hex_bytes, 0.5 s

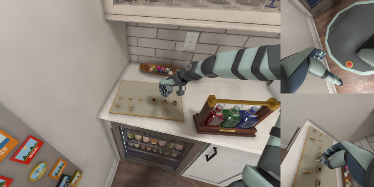R 121 444 440, 0 100 1, -75 0 66, 8, tips 13 28 104, 17 49 105, 3 50 106, -10 44 102. L -176 1083 -157, 16 79 -59, 21 -61 -77, 81, tips 13 10 103, 18 -89 104, 3 -89 105, -11 -90 102. Base. Head -15 45. Camera 1564, 0 71 71, 100 0 0

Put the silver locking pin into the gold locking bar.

67F47D5BC803818836FFF7FE8297E68067E77F38037E17FA800800800800800800800800800000800800800800800800800800800800800800800800800800800
